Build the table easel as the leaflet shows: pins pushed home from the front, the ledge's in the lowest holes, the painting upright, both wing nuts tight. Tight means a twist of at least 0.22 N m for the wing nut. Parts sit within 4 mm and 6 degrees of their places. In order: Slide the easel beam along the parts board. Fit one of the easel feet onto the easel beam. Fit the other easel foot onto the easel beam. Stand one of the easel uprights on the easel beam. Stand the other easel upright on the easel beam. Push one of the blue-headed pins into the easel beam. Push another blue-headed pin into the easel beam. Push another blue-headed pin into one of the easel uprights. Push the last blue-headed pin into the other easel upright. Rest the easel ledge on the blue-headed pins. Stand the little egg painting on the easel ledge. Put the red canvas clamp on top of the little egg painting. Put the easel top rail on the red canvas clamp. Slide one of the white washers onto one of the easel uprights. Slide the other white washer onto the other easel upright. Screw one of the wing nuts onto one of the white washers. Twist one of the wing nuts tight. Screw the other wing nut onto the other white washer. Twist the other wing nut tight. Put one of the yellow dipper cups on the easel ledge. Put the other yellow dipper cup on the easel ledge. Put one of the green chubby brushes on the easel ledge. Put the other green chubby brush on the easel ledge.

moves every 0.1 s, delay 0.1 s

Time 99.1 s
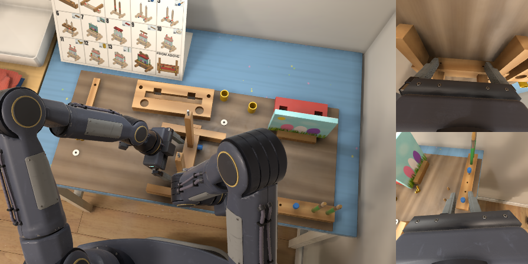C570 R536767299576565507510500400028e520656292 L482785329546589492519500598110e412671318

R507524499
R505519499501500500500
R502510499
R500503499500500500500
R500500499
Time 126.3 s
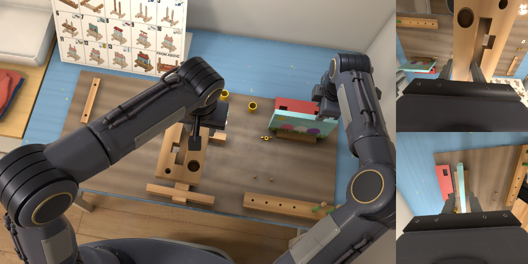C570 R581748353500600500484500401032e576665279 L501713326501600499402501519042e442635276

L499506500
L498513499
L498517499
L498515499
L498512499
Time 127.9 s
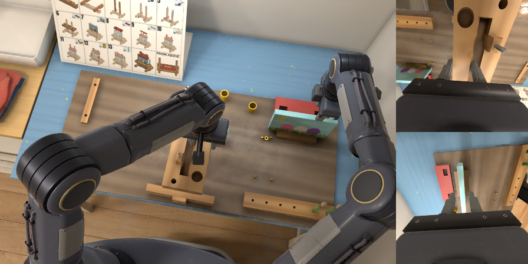C570 R581748353500600500484499401032e576665279 L501738326501600499402501519042e450639281

L498543499
L499540499
L499536499
L499530499
L499521499
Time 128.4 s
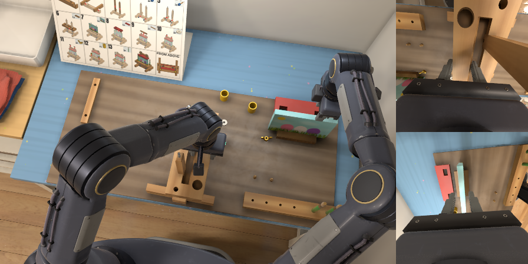C570 R581748353500600500484500401032e576665279 L501760326501600499402501519042e459647289

L498512499
L498504499
L499500499
L499499499
hold
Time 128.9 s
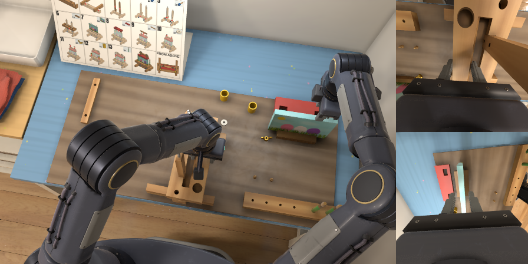C570 R581748353500600500484500401032e576665279 L501767326501600500402501519042e462650291

hold
L499500499500500500514
L499500499500500500510
hold
hold
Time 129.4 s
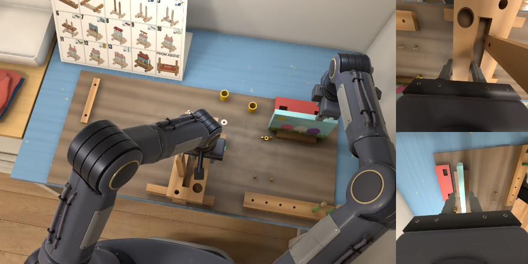C570 R581748353500600500484500401032e576665279 L501767326500600500402501519042e462650291

hold
hold
R499501499 L499496499
R498514499 L499481499
R498528499501501500500 L498464499
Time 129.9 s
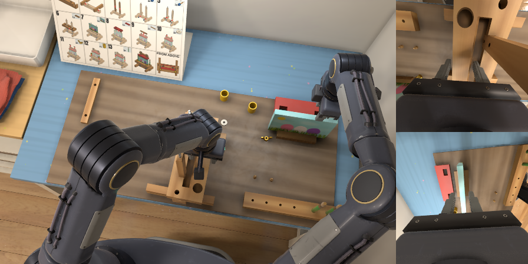C570 R581749353500600500484500401032e576665279 L501767326500600499402500519052e462650291

R498532499e507515507 L495450499
R499524499 L490447499
R499514499 L480448503
L467457508
L455471514
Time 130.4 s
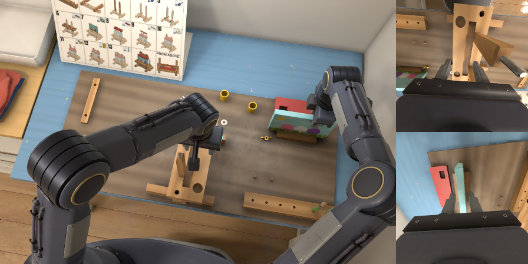C570 R580761353499600500483500401032e579671281 L497744326501600500402501519052e450640283

L449486520
L447500523
L448508524500499500500
L449513525
L450516526
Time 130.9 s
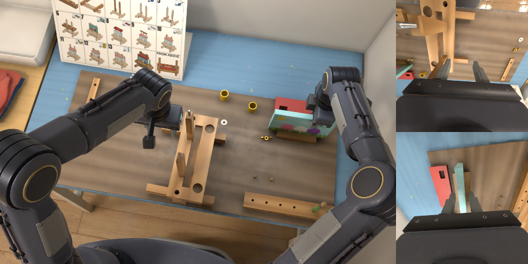C570 R580761353500600500483500401032e579671281 L472738336501600499402501518052e434636283

L452520526500500501500
L453522527
L455523528
L454524528
L456525529501499500500
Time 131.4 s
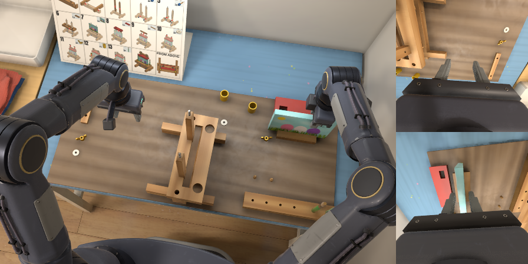C570 R580761353500600500483500401032e579671281 L448748351500600499402500518052e427642292

L457526529
L459527530
L459527530
L460527532
L462527533
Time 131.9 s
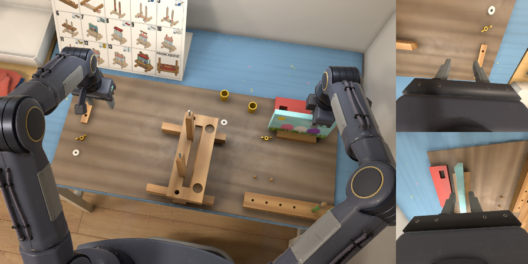C570 R580761353500600500483500401032e579671281 L425762366500600499402500517052e420653306

L468524531
L474519526
L486510515
L495503505
hold
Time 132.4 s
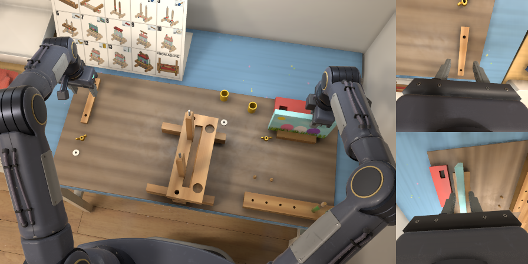C570 R580761353500600500483500401032e579670281 L410774381500600499401500517052e414668317

hold
hold
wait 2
L501499499
hold
hold
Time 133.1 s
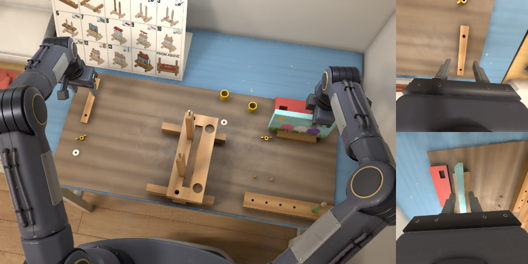C570 R580761353500600500483500401032e579671281 L410774381500600500401500517052e414668317

hold
R500499499500500500497
hold
hold
R500499499500500500497
hold
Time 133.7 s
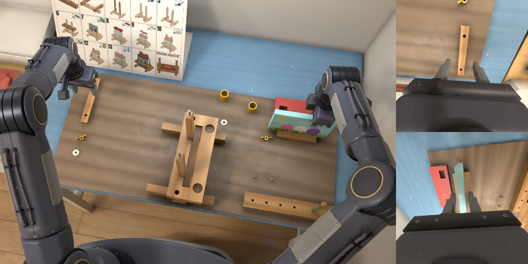C570 R580761353500600500483500401025e579671281 L411773381500600500401500517052e414668317

R499499499500500500497
hold
R499499499500500500497
R500499499
R500499499500500500497
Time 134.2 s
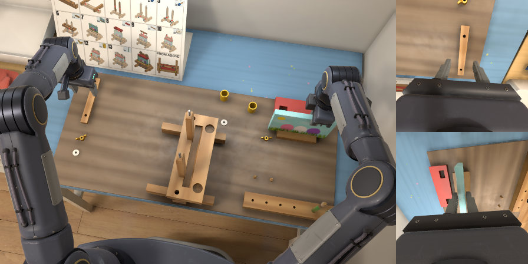C570 R580761353500600500483500401020e578671281 L411773381500600500401500517052e414668317

hold
R500500499500500500497
hold
R500499499500500500497
hold
hold
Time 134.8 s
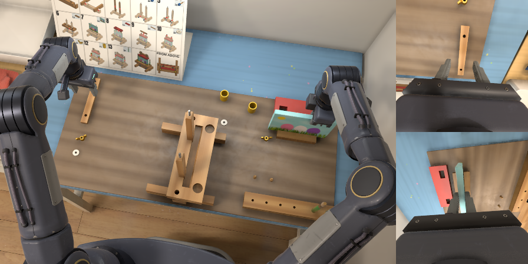C570 R580761353499600500483500401014e578671281 L411773381500600500401500517052e414668317

R500492499500500500497
R500478499
R494470499501496500500
R483472497501490500500
R472477495500485500500
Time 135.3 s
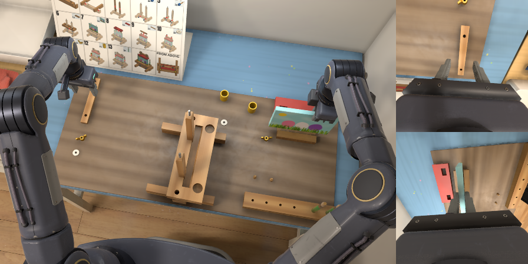C570 R579753353499600500487500401012e578667279 L411773381500600500401500517052e414668317

R466480493500481500500
R462482493500480500500
R461482492500479500500
R461483492500480500500
R462484491500480500500
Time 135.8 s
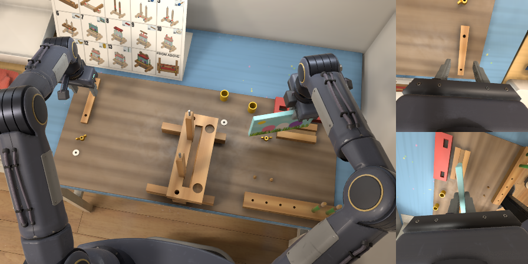C570 R561743350500600500521500402012e573660276 L411774381500600500401500517052e414668317

R461485491500480500500
R461485490500480500500
R460486490500480501500
R460486489500480501500
R460488489500479500500e493498503
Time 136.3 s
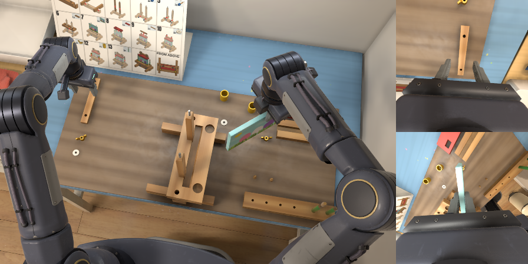C570 R540736345499600500555501416012e568655275 L411774381500600500401500517052e414668317

R461489489500480500500
R461490488500480501500
R460491487500480501500
R462494486500480500500
R462496486500480500500
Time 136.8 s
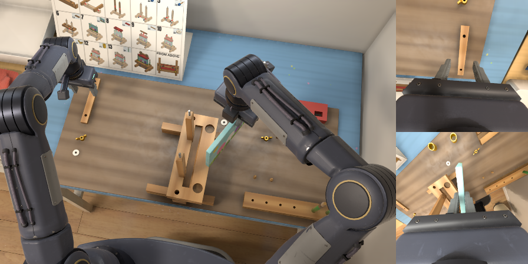C570 R520731339499600500581501442012e564653276 L411773381500600500401500517052e414668317

R463498486500480501500
R463501487500480501500
R467503488500481500500
R473504491500483500500
R482503494500488501500
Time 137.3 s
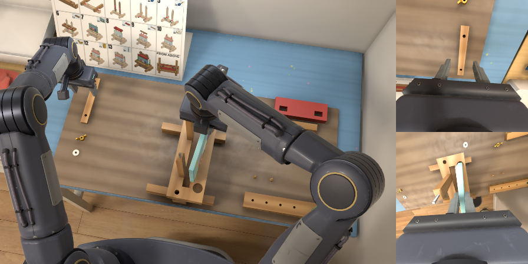C570 R501732333499600500596501473012e558653281 L411774381500600500401500517052e414668317

hold
hold
R501499498500500500500
hold
R497499499
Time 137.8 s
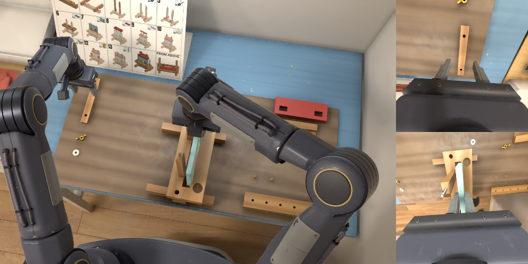C570 R498732332499600500598501481012e556654283 L411774381500600500401500517052e414668317

R492499500
R490502500
R494508499
R499512499
R501512499
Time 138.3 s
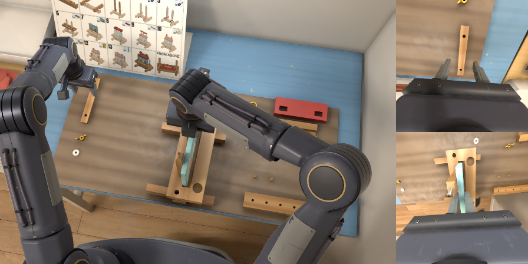C570 R495735333499600500598501481012e554655285 L410774381500600500401500517052e414668317

R501510499
R500509499
R500506499
R500503499
hold
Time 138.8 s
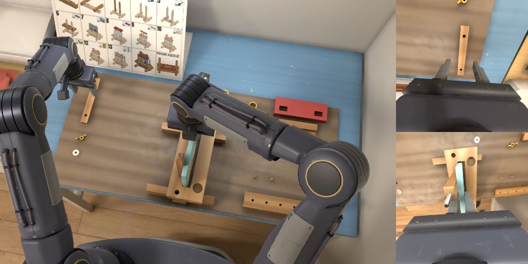C570 R495739333499600500598501481012e554657286 L411774381500600500401500517052e414668317

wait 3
R500499498500500500540
R500499498500500500540
R500499499500500500540
R501499499500500500540
R501500499500500500540
R501500499500500500527
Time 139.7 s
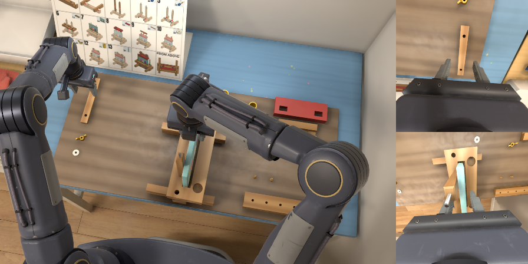C570 R495739333499600500598501481045e554657287 L411774381500600500401500517052e414668317

hold
R500499499
hold
hold
R501493497500501500500
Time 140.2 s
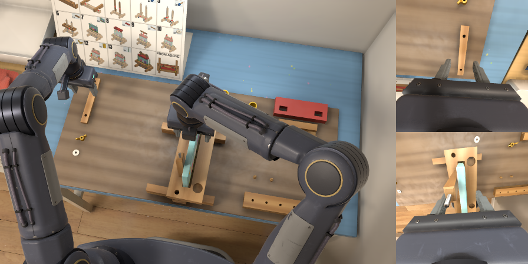C570 R495739333499600500598501481065e554657287 L411774381500600500401500517052e414668317

R503481495500503500500
R511475489500508500500
R524479482500514500500e516485473
R536489481500518500500e521487470
R545495488500519500500
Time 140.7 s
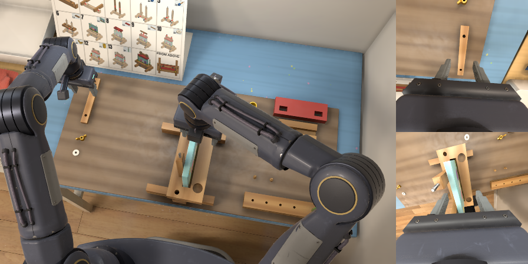C570 R501731328499600500594501467065e557652279 L410774381500600500401500517052e414668317

R547501499500519499500
R548507507500520499500
R546510513500519500500
R546513517500519500500
R543515520500519500500
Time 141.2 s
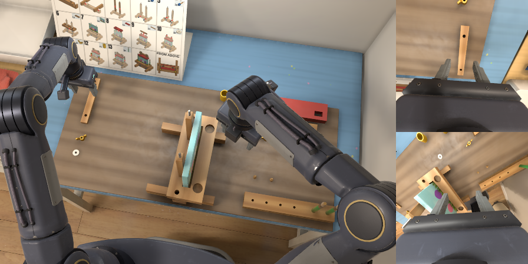C570 R525734330499600500577501437065e566649268 L411774381500600500401500517052e414668317

R542518522500520499500
R540519524500520499500
R538520525500519500500
R537521526500519500500
R536522527501519499500
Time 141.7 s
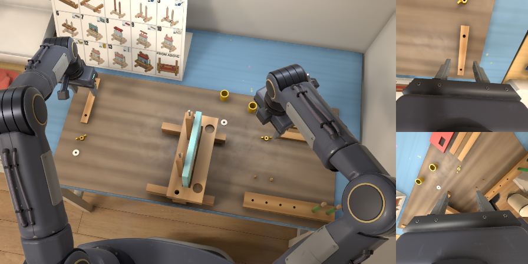C570 R544743341499600500553500415065e571655273 L411774381500600500401500517052e414668317

R535524527501519499500
R535525528500519499500
R533525527500519500500
R532526528501519500500
R531527528501519499500
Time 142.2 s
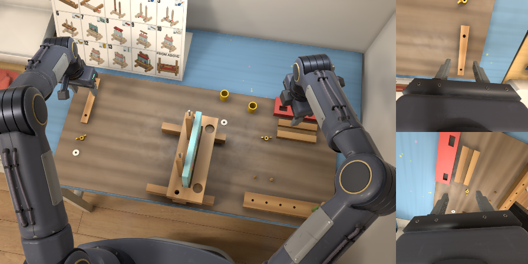C570 R564757358499600499518500402065e573668284 L411774381500600500401500517052e414668317

R529528527500519499500
R526527525500518500500
R521523521501516500500
R514516514501512499500
R506507506
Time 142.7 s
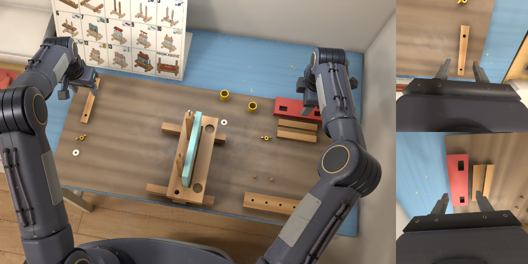C570 R578770371499600500487499401065e572686296 L411774381500600500401500517052e414668317

hold
hold
hold
R499512501
R499524502
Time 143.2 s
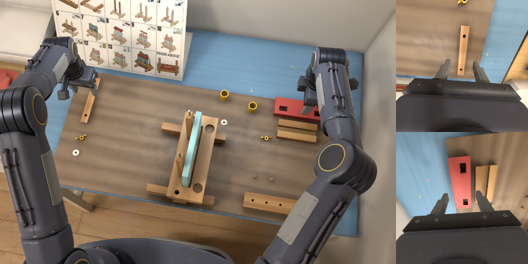C570 R579772372500600500484500401065e571689297 L411773381500600500401500517052e414668317

R499531501
R500530500
R500526498
R500519498
R500510499
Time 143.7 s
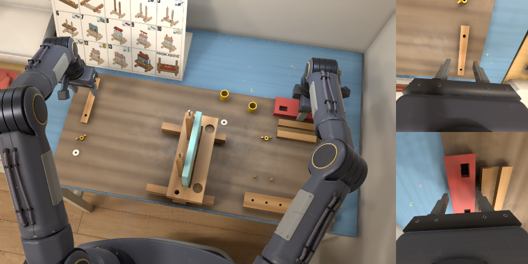C570 R579786373500600500484500401065e570697300 L411774381500600500401500517052e414668317

hold
hold
hold
R500499499500501500460
R500499499500501500460
R500499499500500500460
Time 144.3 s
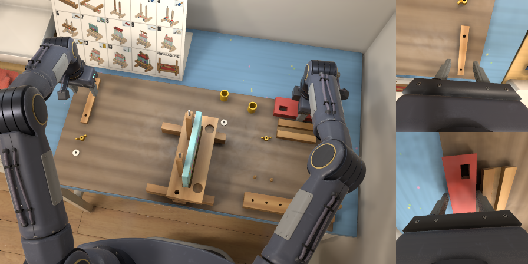C570 R579788373500600500483500401065e570699301 L411773381500600500401500517052e414668317

hold
R499499498500500500490
R499499498500500500490
R497492497500502500490
R493479496501507500500e503485495
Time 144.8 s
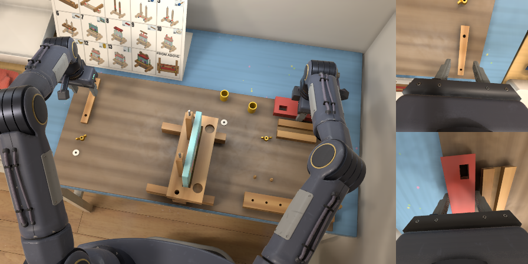C570 R578788372500600499483500401058e570699301 L411774381500600500401500517052e414668317

R487466492501512500500
R481461487500516500500
R475460485499519500500
R472460483499520501500
R470462482500520501500
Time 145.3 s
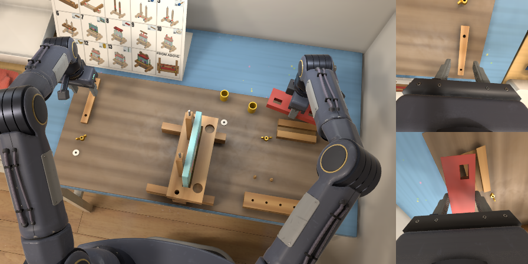C570 R569771367500600500458500409058e570683295 L411773381500600500401500517052e414668317

R470463481500519500500
R469465480499519500500
R468466480499519501500
R467467479499519501500
R467468478500519500500
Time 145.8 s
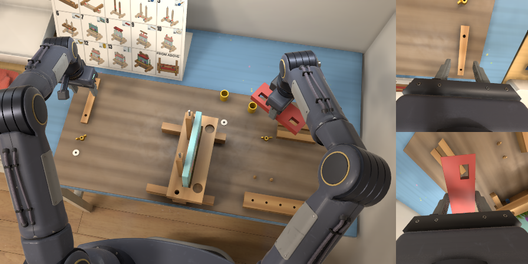C570 R555755359500600500432500427058e565664287 L411774381500600500401500517052e414668317

R467470477500520500500
R465470476500520500500
R466471477499519500500
R466472477499519501500
R464472476499520501500
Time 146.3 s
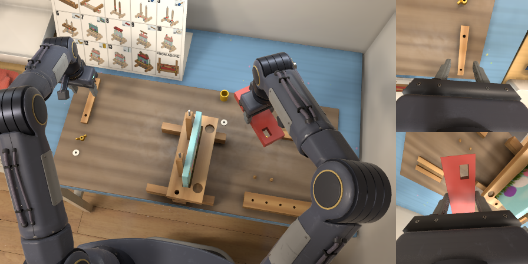C570 R536738346500600500409500458058e557650277 L411774381500600500401500517052e414668317

R465473476500519500500
R465473476500519500500
R465474476500519500500
R466474476500520501500
R467473477500519501500
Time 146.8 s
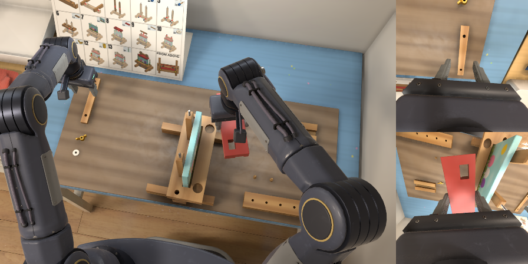C570 R517724334500600500400500492058e550641267 L411774381500600500401500517052e414668317

R469474479500518501500
R474479482499516500500
R483486487499511500500
R493493494500505500500
hold
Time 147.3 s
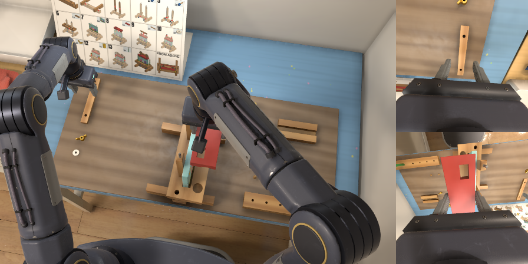C570 R505714325500600500402500518058e545636261 L410774381500600500401500517052e414668317

R501499499
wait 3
R501499499
hold
hold
R488499501e498503509
R476499503
R471499504
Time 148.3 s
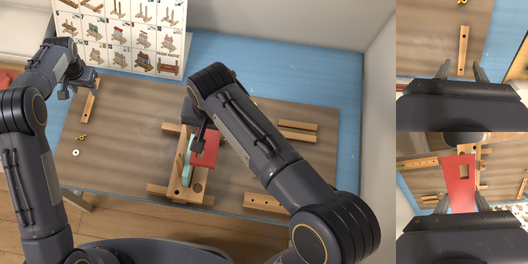C570 R503714326499600500402499519058e545636261 L411773381500600500401500517052e414668317

R474499503500500501500
R484499501
R494501500
R500507499
R501515499
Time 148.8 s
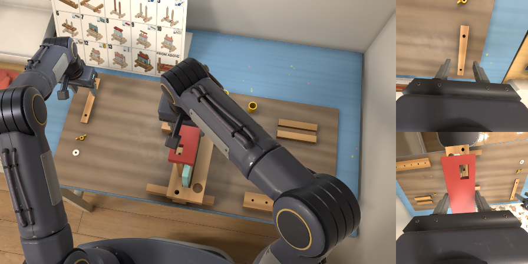C570 R493714327499600500402499519058e540638267 L410774381500600500401500517052e414668317

R501518499
R501518499
R501515498
R501511498
R500506499
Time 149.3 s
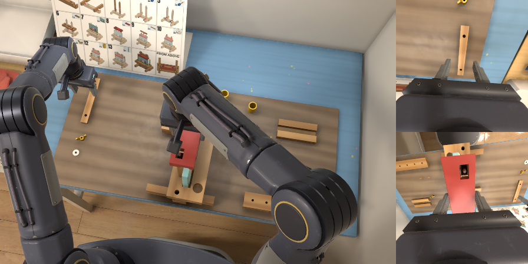C570 R493723327499600500402499519058e540639269 L411774381500600500401500517052e414668317

hold
hold
hold
R501508499
R501518499
R501522499
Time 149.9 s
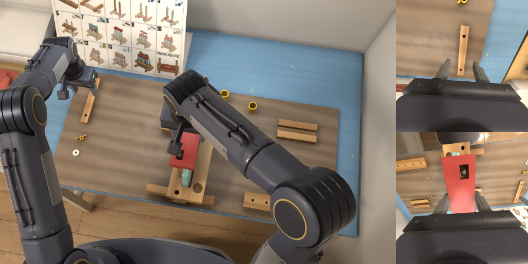C570 R493726327499600500402499519058e539640270 L410774381500600500401500517052e414668317

R500518498
R501513498
R501509499
R501505499
hold
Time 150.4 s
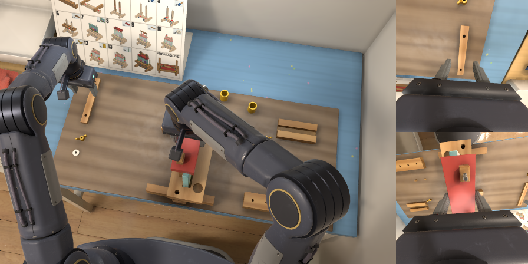C570 R493735327499600500402499519058e538641273 L410774381500600500401500517052e414668317

hold
hold
hold
R501500499500500500514 L500499499500500500482
R501500499500500500510
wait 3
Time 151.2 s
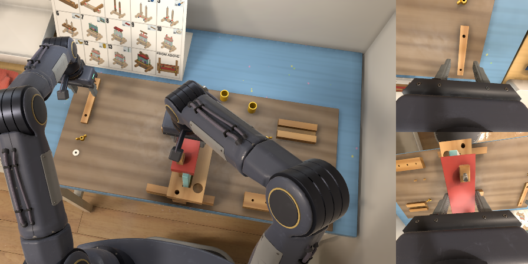C570 R493735327499600500402499519065e538641273 L410774381500600500401500517045e414668317

hold
R500497498 L501501499
R500484499 L501511499
R504472499 L500523499
R520471501 L500530499
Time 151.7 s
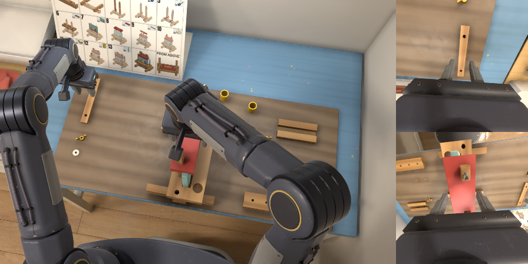C570 R493731328499600500402499519068e539641273 L411777381500600499401500517034e414669318

R538479504 L501530499
R549492508 L501524500
R550504511 L500518499
R548517514 L500510499
R544526517
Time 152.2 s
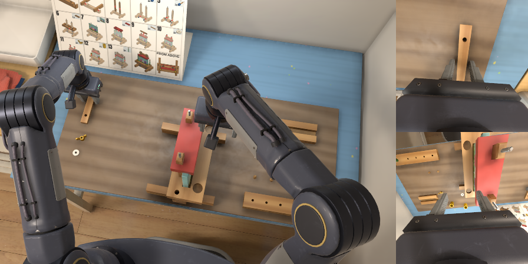C570 R513726332498600500402498519068e547639266 L410790381500600499401500517034e414678322

R538533518
R533537518
R529540517
R527543518
R524544518e510526527
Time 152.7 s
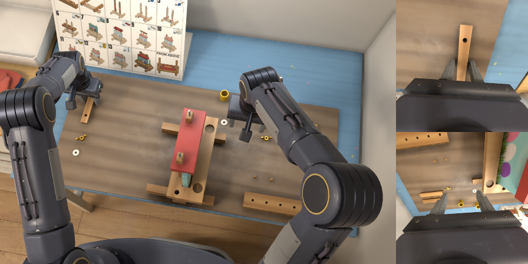C570 R531745342499600500402499519068e552646275 L410790381500600500401500517034e414679323

R522543516e510528527
R519539514
R515532511 L500499499
R507518506
R502506501
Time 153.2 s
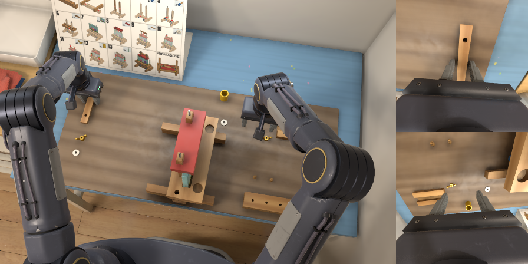C570 R541765349499600499402499519068e556659288 L411790381500600500401500517034e414678323

hold
hold
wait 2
L500499499500500501466
hold
hold
